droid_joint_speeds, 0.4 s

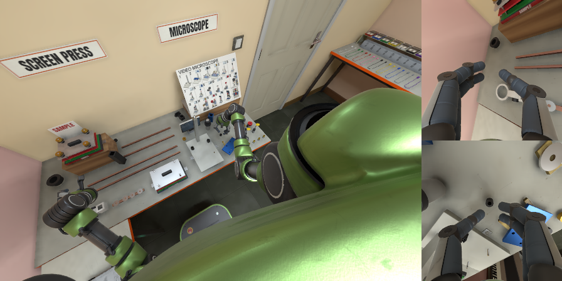R joints 27 16 81 39 -87 105, 559 -384 57, -1 0 -100, -65 -76 1, 23, tips 0 -21 146, 12 20 146, -12 20 146. L joints 24 -9 128 10 -87 45, 500 432 232, 63 62 -47, 11 -67 -74, 24, tips 0 21 145, 12 -20 146, -12 -20 146. Torso joints 688. Base. Camera 94 -34 879, 45 -25 -85, -49 -87 0

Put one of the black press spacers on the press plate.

[-0.01, 0.00, -0.03, -0.02, 0.05, 0.03, 0.81, 0.000, 0.000, 0.000, 0.000, 0.000, 0.000, 0.000, 0.000, 0.000, 0.29, -0.02, 0.06, 0.16, -0.04, 1.12, 0.81, 0.000, 0.000, 0.000, 0.000, 0.000, 0.000, 0.000, 0.000, 0.000, 0.000, 0.000, 0.000, 0.000]
